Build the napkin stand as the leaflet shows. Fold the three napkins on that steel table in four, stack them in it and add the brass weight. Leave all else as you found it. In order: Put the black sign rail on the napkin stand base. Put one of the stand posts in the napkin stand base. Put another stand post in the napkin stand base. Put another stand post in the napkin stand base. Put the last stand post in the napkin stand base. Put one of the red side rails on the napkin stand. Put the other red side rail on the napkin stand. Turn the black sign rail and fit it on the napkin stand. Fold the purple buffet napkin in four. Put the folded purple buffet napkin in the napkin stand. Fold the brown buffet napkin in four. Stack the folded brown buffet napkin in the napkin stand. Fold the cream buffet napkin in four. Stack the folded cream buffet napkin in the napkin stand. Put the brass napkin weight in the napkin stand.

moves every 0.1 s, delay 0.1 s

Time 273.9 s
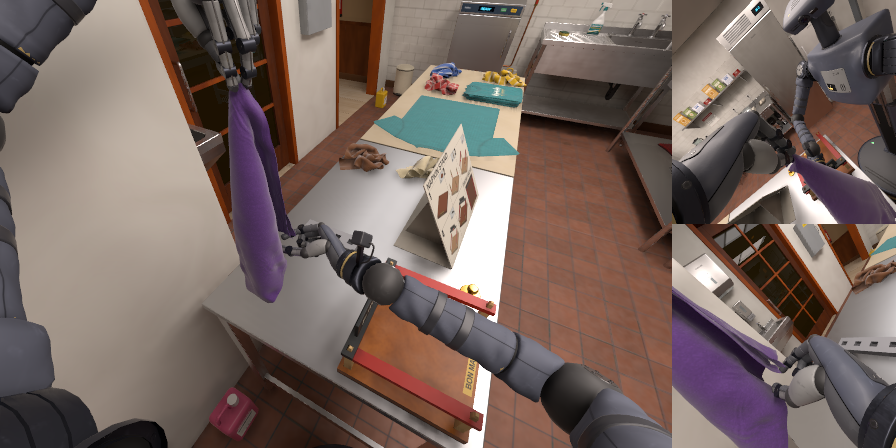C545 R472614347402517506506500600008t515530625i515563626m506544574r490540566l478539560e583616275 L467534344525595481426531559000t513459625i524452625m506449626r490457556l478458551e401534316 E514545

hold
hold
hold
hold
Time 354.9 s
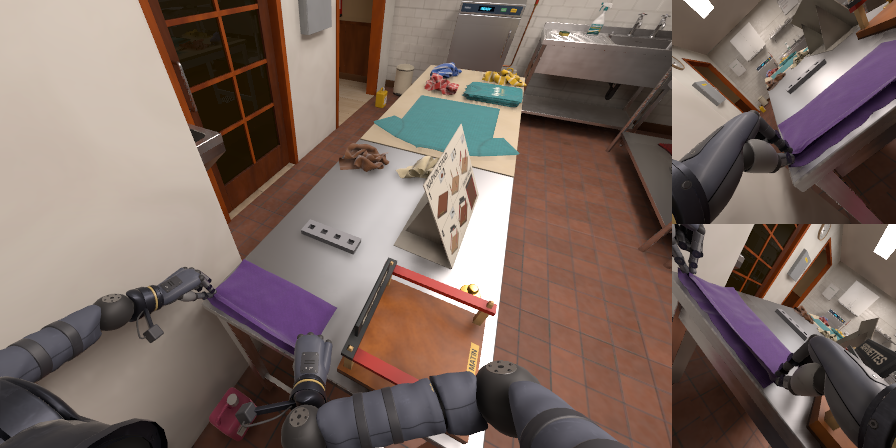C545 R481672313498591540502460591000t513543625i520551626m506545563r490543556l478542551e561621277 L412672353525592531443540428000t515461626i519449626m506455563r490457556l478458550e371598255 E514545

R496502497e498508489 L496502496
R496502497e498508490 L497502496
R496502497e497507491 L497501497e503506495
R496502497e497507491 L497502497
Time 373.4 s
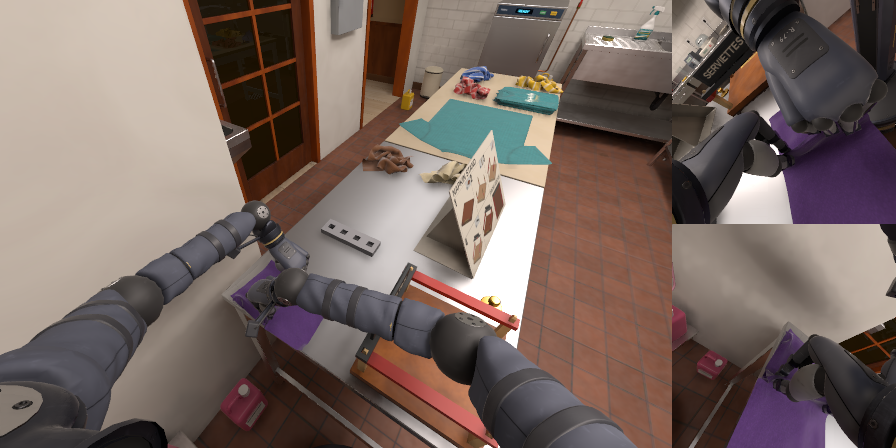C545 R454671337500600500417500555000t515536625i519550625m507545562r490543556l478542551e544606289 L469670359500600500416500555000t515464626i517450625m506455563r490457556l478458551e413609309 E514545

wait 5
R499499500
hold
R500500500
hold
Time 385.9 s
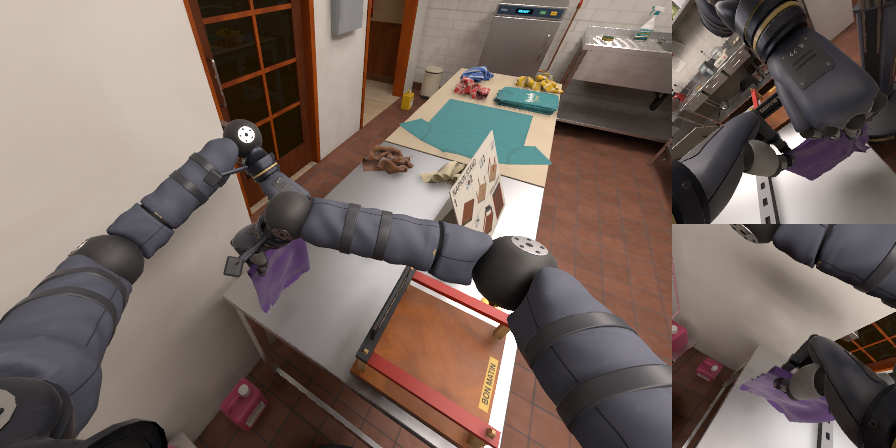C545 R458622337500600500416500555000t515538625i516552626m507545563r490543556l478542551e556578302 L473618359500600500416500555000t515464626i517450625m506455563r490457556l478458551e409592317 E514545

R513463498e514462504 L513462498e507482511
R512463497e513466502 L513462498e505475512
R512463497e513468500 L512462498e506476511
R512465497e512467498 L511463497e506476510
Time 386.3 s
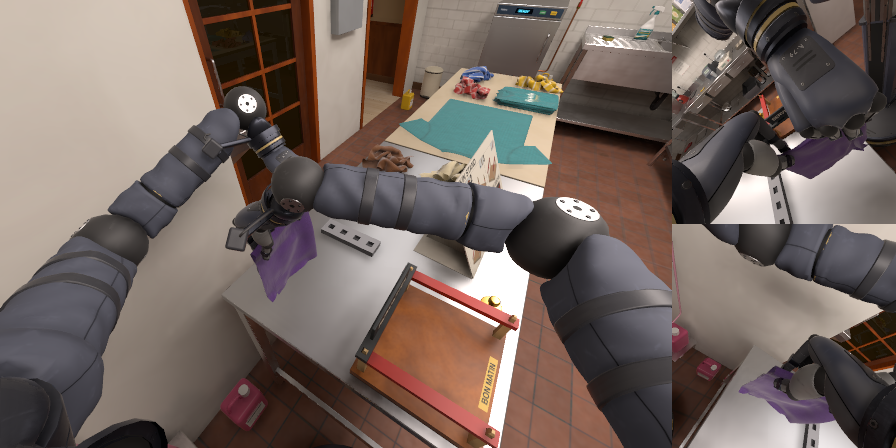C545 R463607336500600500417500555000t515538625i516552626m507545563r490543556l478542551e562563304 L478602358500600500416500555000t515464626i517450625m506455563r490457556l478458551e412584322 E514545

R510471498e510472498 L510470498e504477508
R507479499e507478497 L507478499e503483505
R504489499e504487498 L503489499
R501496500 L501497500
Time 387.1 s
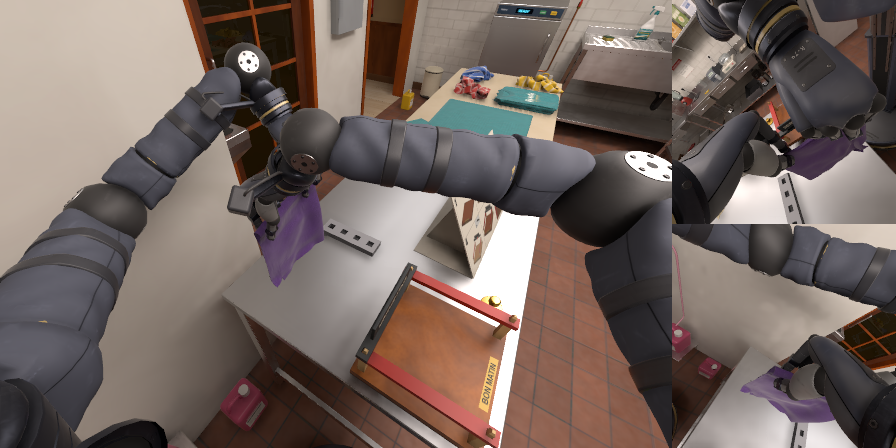C545 R468593335500600500416500555000t515538625i516552626m507545563r490543556l478542551e566549303 L483588358500600500416500554000t515464626i517450625m506455563r490457556l478458551e414574326 E514545

hold
hold
B500500496
B500500483
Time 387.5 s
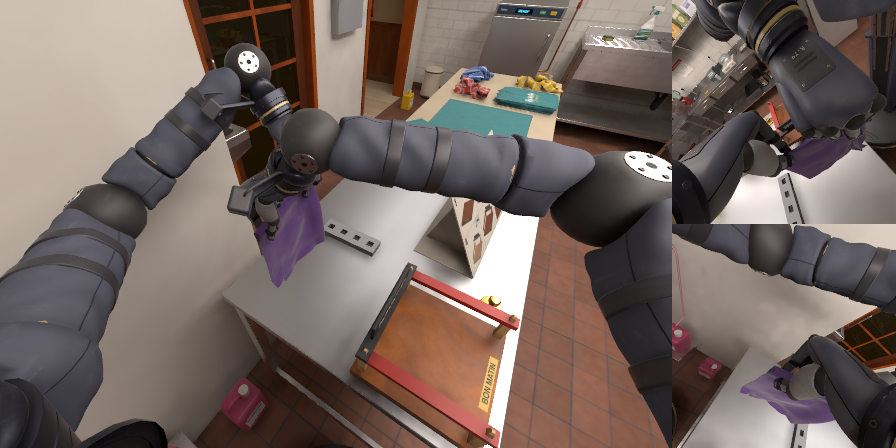C545 R468593335500600500416500555000t515538625i516552626m507545563r490543556l478542551e566549303 L483588358500600500416500554000t515464626i517450625m506455563r490457556l478458551e414575326 E514545

B500500465
R503500500 L503500499500501500500 B500500450
B500500444
L504499500 B500500448
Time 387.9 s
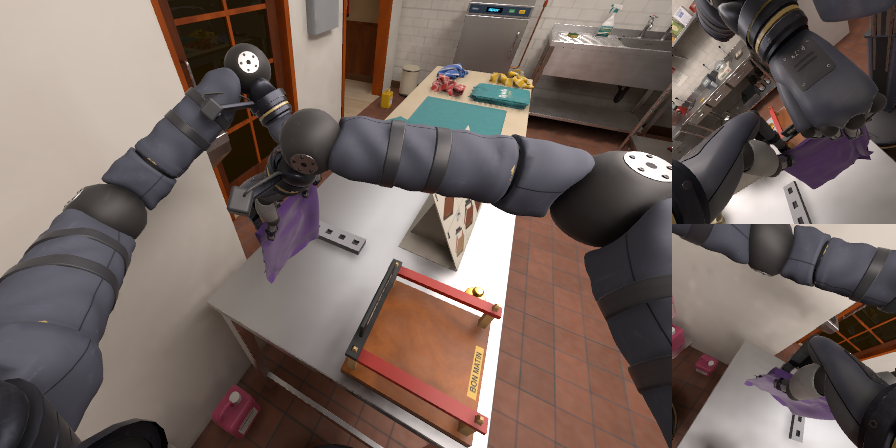C545 R468593335501600500417501555000t515538625i516552626m507545563r490543556l478542551e567549303 L483588358501600500416501555000t515464626i517450625m506455563r490457556l478458551e415575326 E514545

B500500461
L497499499 B500500481
L495500499
R496500499 L495500500
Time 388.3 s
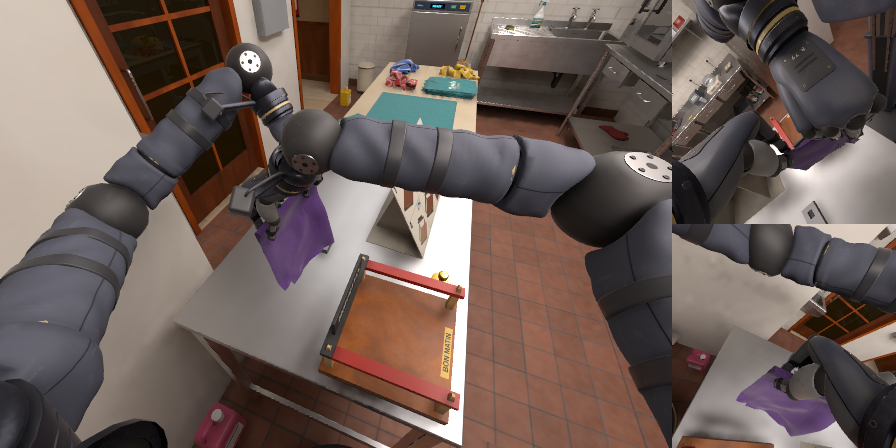C545 R468593335500600500416500555000t515538625i516552626m507545563r490543556l478542551e565549303 L483588358500600500417500555000t515464626i517450625m506455563r490457556l478458551e414575326 E514545

R498500500
hold
hold
hold
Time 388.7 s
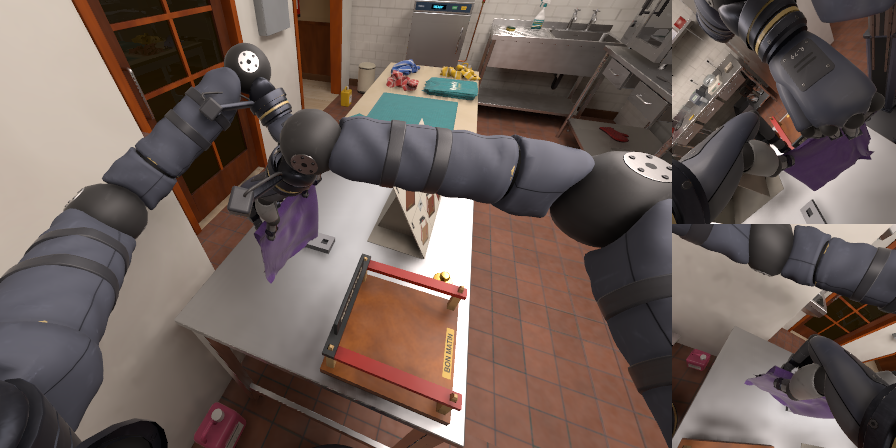C545 R468593335500600500416500555000t515538625i516552626m507545563r490543556l478542551e566549303 L483588358500600500417500555000t515464626i517450625m506455563r490457556l478458551e415575326 E514545

hold
hold
hold
hold
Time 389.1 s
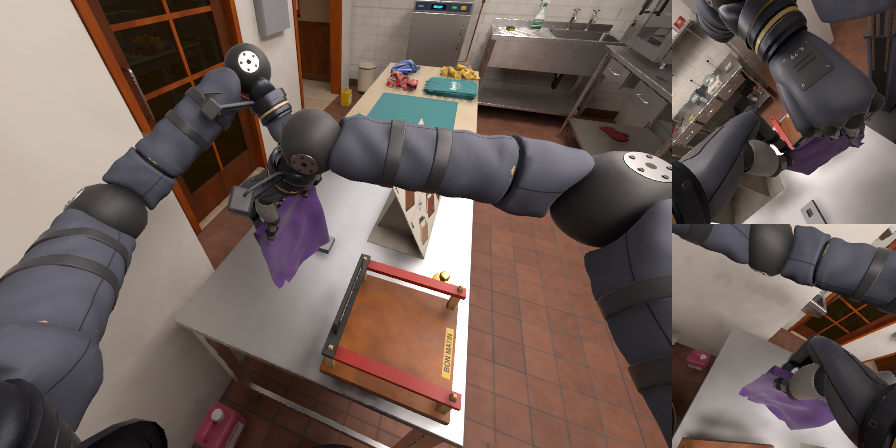C545 R468593335500600500416500555000t515538625i516552626m507545563r490543556l478542551e566549303 L483588358500600500417500555000t515464626i517450625m506455563r490457556l478458551e414575326 E514545

hold
hold
hold
hold
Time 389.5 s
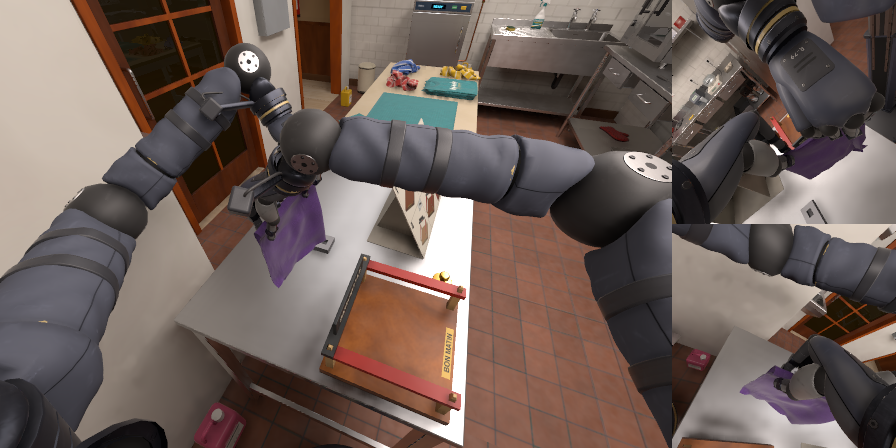C545 R468593335500600500416500555000t515538625i516552626m507545563r490543556l478542551e566549303 L483588358500600500417500555000t515464626i517450625m506455563r490457556l478458551e414575326 E514545

hold
hold
hold
hold
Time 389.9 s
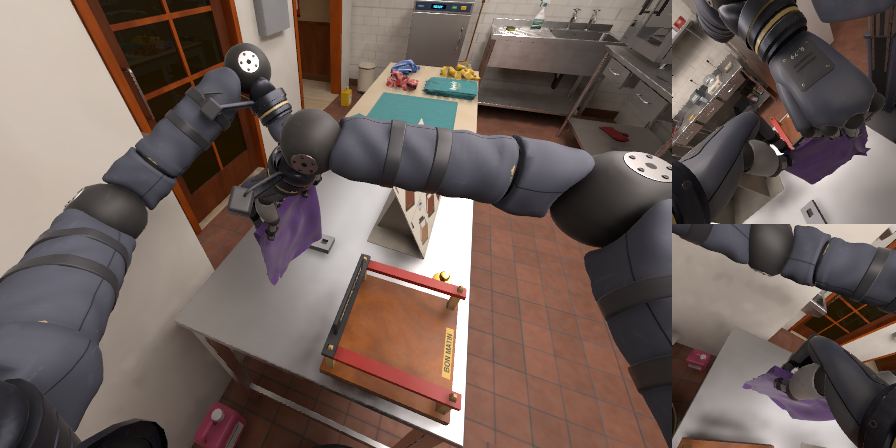C545 R468593335500600500416500555000t515538625i516552626m507545563r490543556l478542551e566549303 L483588358500600500417500555000t515464626i517450625m506455563r490457556l478458551e414575326 E514545

R506500497500499500500 L506500497500499500500
R514500494500498500500 L512500495500498500500
R523499491500497500500 L520500492500497500500
R529499488500497500500 L527499490500496500500
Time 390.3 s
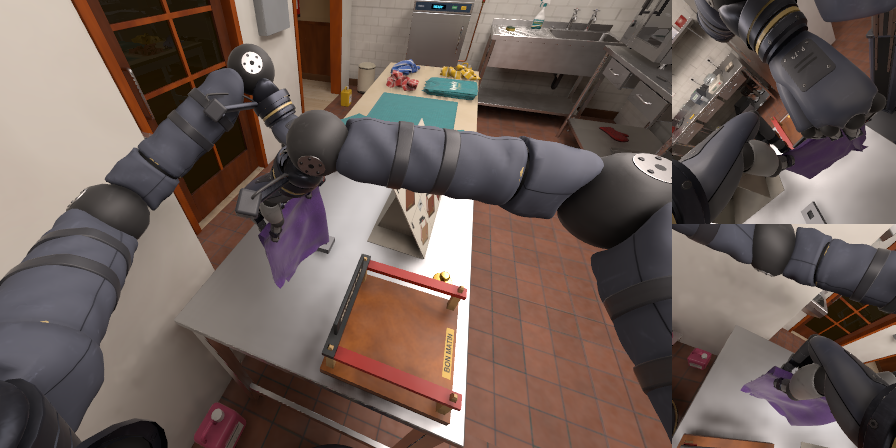C545 R471593334501600500416500554000t515538625i516552626m507545563r490543556l478542551e570550303 L485588357500600500416501554000t515464626i517450625m506455563r490457556l478458551e416575326 E514545

R532500487500496500500 L529500488500496500500
R531500487500496500500 L528500488500496500500
R530500487499496500500e532500488 L527500489500496500500
R530500487499496500500e531501487 L527499490500496500500
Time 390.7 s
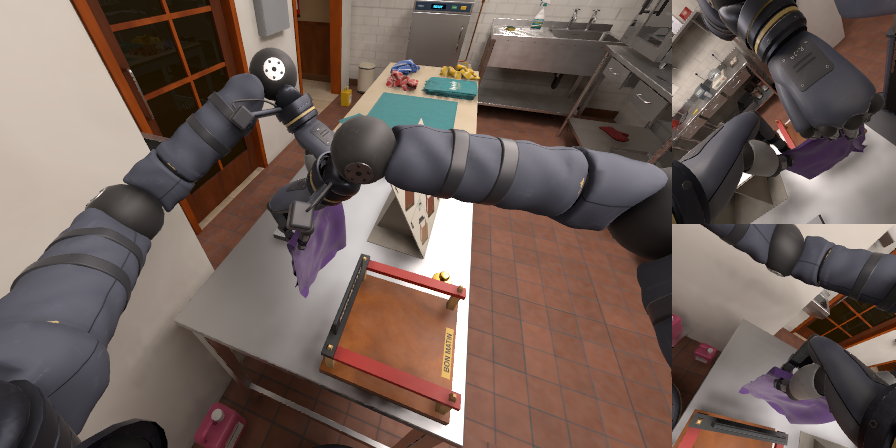C545 R483593329500600501413500549000t515538625i516552626m507545563r490543556l478542551e582551299 L497588352500600500413500549000t515464626i517450625m506455563r490457556l478458551e420576328 E514545

R531499487500496500500e530505486 L527499489500496500500
R531500487500496500500e528504485 L527500489501496500500
R531500487499495500500 L528500488500496500500
R530500488499495500500 L527500489500496499500
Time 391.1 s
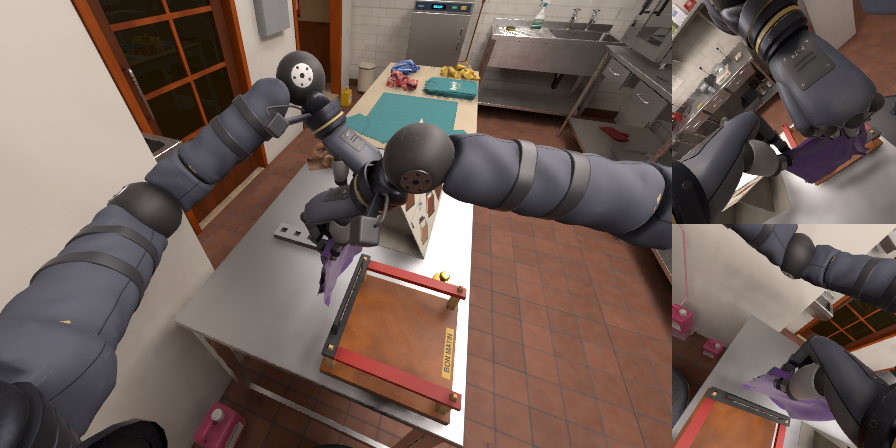C545 R497593323500600500410500544000t515538625i516552626m507545563r490543556l478542551e596552293 L508588347500600500410500544000t515464626i517450625m506455563r490457556l478458551e427576329 E514545

R529503488500496500500 L525504490500495499500
R527509489500496500500 L523509490500495500500
R519518492 L517518492
R511527495 L511527496e501511497
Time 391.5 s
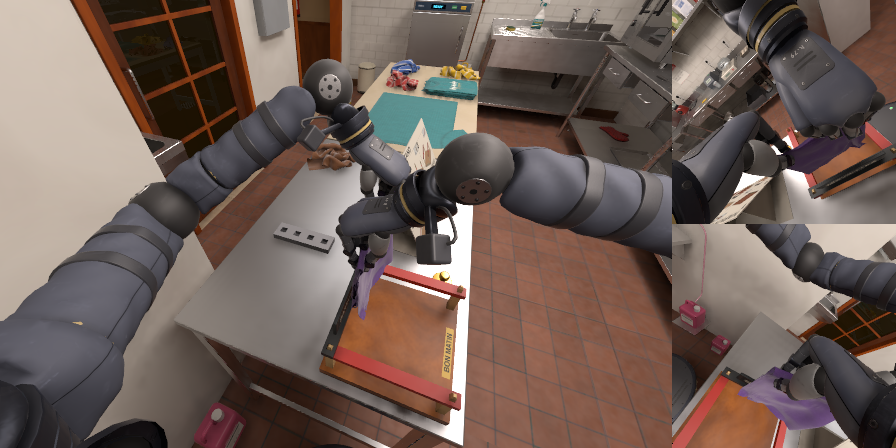C545 R509595318500600500407499538000t515538625i516552626m507545563r490543556l478542551e607556285 L520590343500600500407500537000t515464626i517450625m506455563r490457556l478458551e433577330 E514545

R503532499500499499500 L503532500
R498533501 L498533501
R496533501 L496533501
R497531500e497514501 L497531501
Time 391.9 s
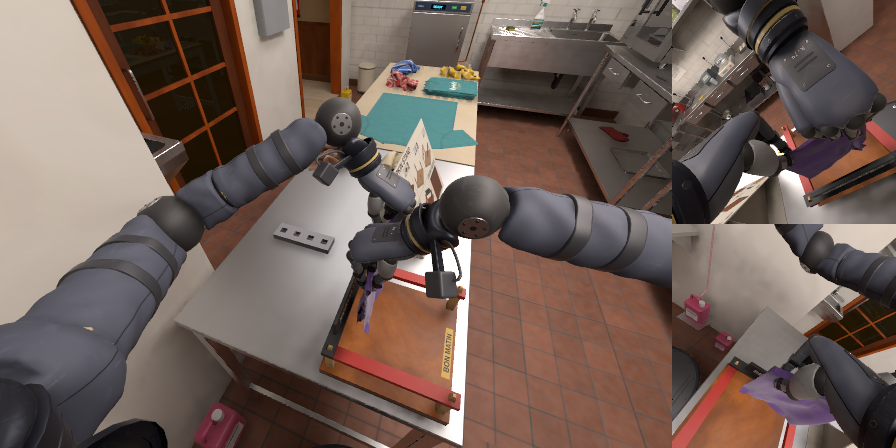C545 R512608317500600500407500536000t515538625i516552626m507545563r490543556l478542551e610563282 L522603342500600500407500537000t515464626i517450625m506455563r490457556l478458551e432584328 E514545

R499526500 L499525500
R500518500 L499518500
R500509500 L499509500
L499503500
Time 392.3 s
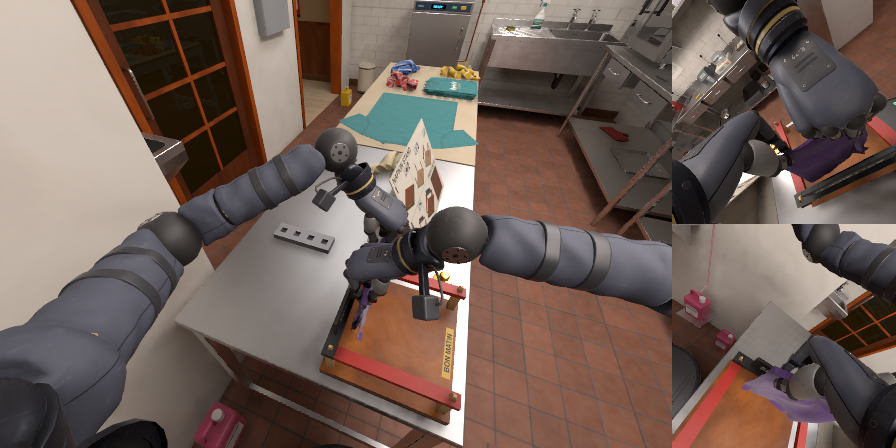C545 R511619317500600500407500536000t515538625i516552626m507545563r490543556l478542551e609569282 L521613342500600500407500537000t515464626i517450625m506455563r490457556l478458551e431589326 E514545

hold
hold
hold
R500500500
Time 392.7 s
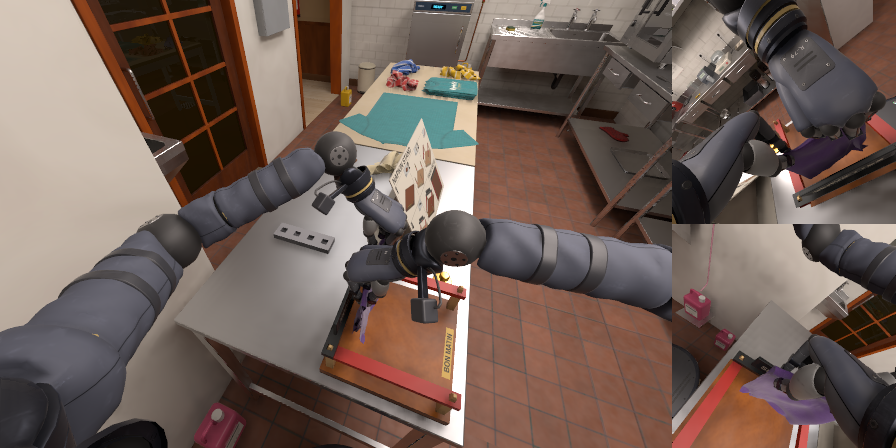C545 R511620317500600500407500536000t515538625i516552626m507545563r490543556l478542551e609569282 L521615342500600500407500537000t515464626i517450625m506455563r490457556l478458551e430590326 E514545

hold
hold
hold
hold
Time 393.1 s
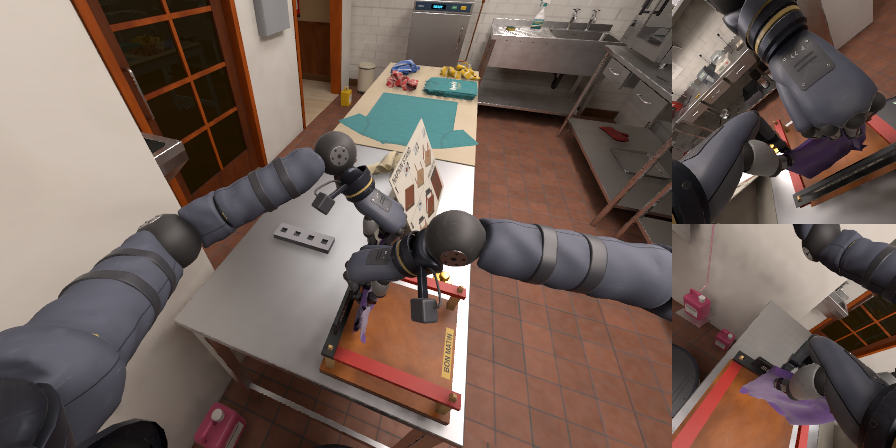C545 R511620317500600500407500536000t515538625i516552626m507545563r490543556l478542551e609569282 L521615342500600500407500537000t515464626i517450625m506455563r490457556l478458551e430590326 E514545

hold
hold
hold
hold
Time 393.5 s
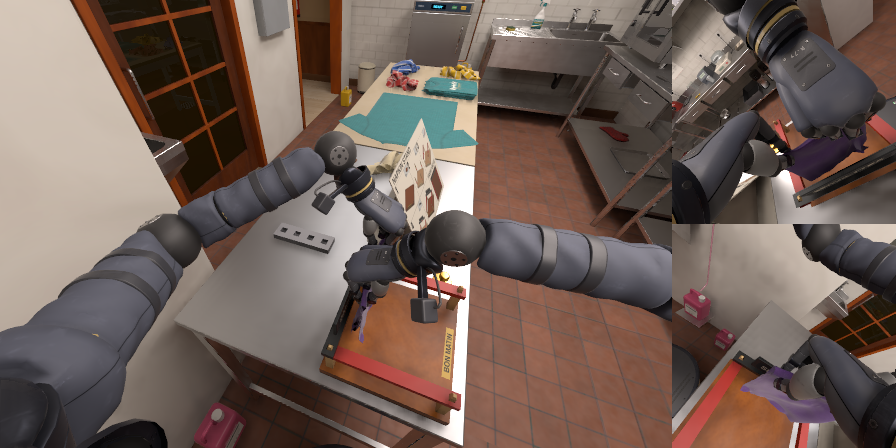C545 R511620317500600500407500536000t515538625i516552626m507545563r490543556l478542551e609569282 L521615342500600500407500537000t515464626i517450625m506455563r490457556l478458551e430590326 E514545

hold
hold
hold
hold
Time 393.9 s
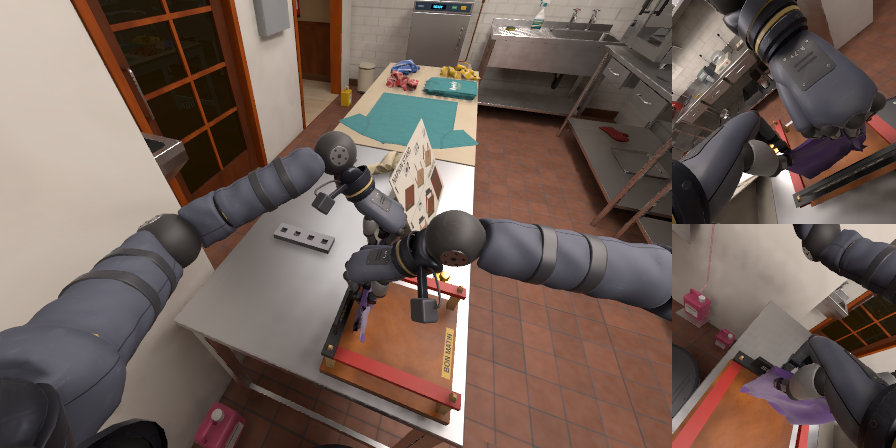C545 R511620317500600500407500536000t515538625i516552626m507545563r490543556l478542551e609569282 L521615342500600500407500537000t515464626i517450625m506455563r490457556l478458551e430590326 E514545

hold
hold
R499503500 L499503500
R498506501 L498507501
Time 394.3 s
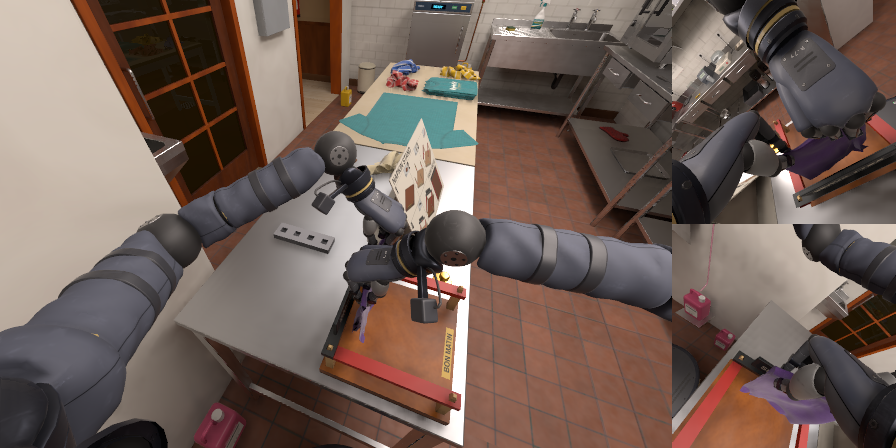C545 R511620317500600500407500536000t515538625i516552626m507545563r490543556l478542551e609569282 L521615342500600500407500537000t515464626i517450625m506455563r490457556l478458551e430590326 E514545

R496510501 L496511501
R495513501 L495513501500499500500
R495515501 L496514501
R496514501 L497514501
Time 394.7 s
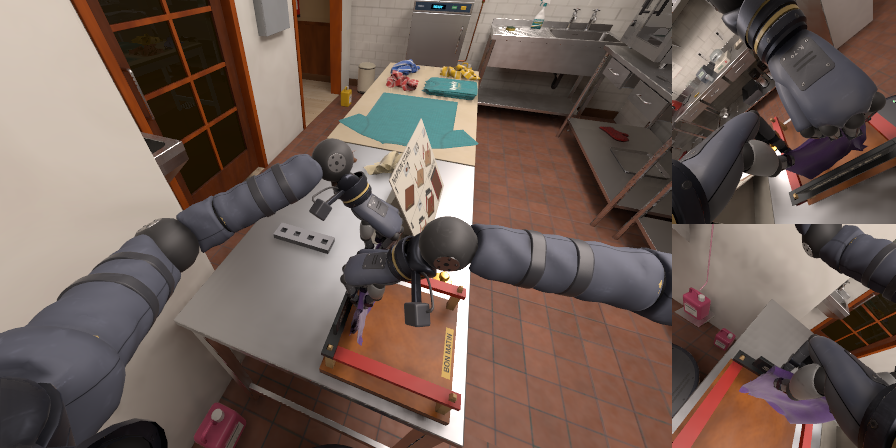C545 R510624317500600500407500536000t515538625i516552626m507545563r490543556l478542551e607572283 L520619342500600500407500536000t515464626i517450625m506455563r490457556l478458551e429592325 E514545

R498514501 L498514501
R500514500 L499514500
R501513500 L500513500
R501512499 L501513499
